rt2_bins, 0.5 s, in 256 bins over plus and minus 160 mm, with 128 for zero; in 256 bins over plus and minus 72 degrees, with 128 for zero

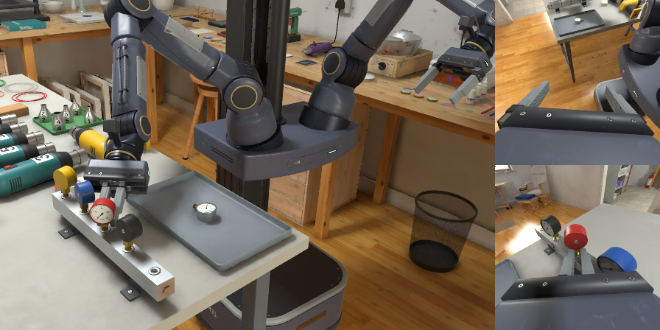R 338 -700 71, 73 -57 -37, -61 -79 0, 12. L 463 64 215, -14 -74 -66, -96 27 -11, 110. Camera 1061 -972 545, -70 56 -44, 61 79 5

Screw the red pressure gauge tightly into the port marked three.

0 131 130 127 128 128 110 235 128 128 128 128 128 128 0
